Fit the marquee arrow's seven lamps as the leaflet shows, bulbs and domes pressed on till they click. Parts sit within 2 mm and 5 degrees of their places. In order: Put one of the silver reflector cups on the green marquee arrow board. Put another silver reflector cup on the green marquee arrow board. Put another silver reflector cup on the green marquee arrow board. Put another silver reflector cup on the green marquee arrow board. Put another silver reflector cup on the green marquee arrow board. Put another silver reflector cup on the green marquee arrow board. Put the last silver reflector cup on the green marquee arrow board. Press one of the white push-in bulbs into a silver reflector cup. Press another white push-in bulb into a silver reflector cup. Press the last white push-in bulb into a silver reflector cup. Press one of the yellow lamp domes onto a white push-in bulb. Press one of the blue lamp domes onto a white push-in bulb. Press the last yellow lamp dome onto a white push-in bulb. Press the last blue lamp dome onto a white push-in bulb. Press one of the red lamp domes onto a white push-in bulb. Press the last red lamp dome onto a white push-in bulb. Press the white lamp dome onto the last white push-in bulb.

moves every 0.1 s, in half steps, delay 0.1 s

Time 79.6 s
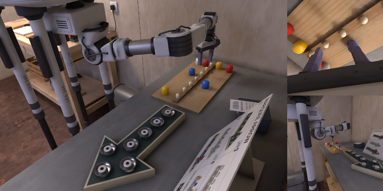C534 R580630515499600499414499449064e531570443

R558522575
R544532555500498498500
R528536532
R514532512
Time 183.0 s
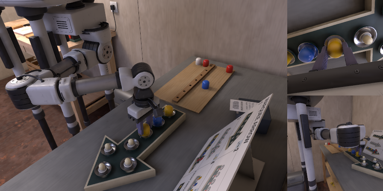C534 R492636390496600503430500428034e404581383

R500520500
R502522500
R502524500
R502524500
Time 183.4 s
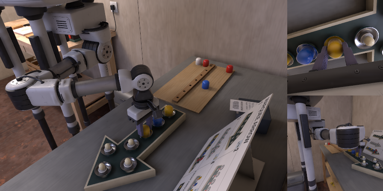C534 R491637390497600503430500428035e403582383

hold
R502512500
R500502502
R500496502
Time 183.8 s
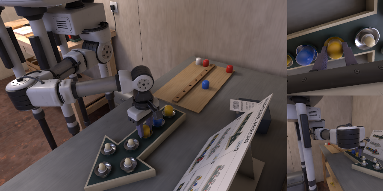C534 R491637390497600503430500428034e403582383

R502490502
hold
hold
R500490500
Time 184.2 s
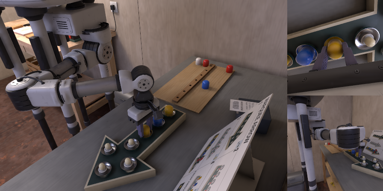C534 R492637390497600503430500428034e403582383

hold
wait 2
R500490500500500500513
hold
hold
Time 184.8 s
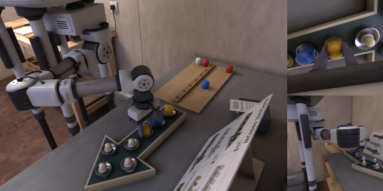C534 R492636390497600503430500428047e403581383

hold
R500500500
R498482500
R500460502
